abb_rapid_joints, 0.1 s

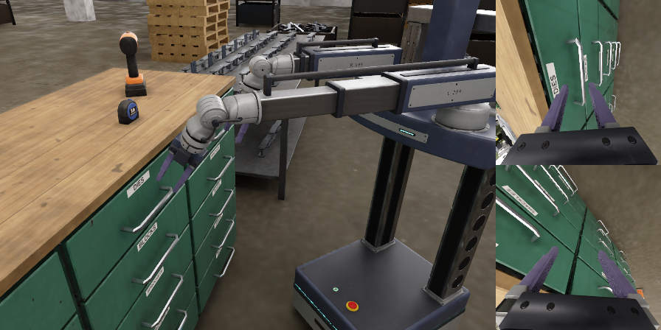R joints 16 8 4 0 -67 -16, 535 -309 131, 37 -11 -92, 2 99 -11, 80. L joints -12 144 174 19 -63 53, 842 -75 150, 38 -38 -84, -60 60 -54, 40. Torso joints 673. Camera 1062 728 636, -43 -77 -48, -87 49 0
T_ROB_R: MoveAbsJ [16.0,7.8,4.1,-0.1,-67.1,-16.1], vmax, fine, tool0;
T_ROB_R: g_MoveTo 80.0;
T_ROB_L: MoveAbsJ [-12.4,143.9,173.9,19.0,-63.1,52.8], vmax, fine, tool0;
T_ROB_L: g_MoveTo 40.1;
Set_torso [673.2];

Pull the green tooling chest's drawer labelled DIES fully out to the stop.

T_ROB_R: MoveAbsJ [15.9,6.0,2.4,-0.1,-66.2,-16.1], vmax, fine, tool0;
T_ROB_L: MoveAbsJ [-12.4,144.3,174.3,18.9,-63.2,52.8], vmax, fine, tool0;
Set_torso [645.4];
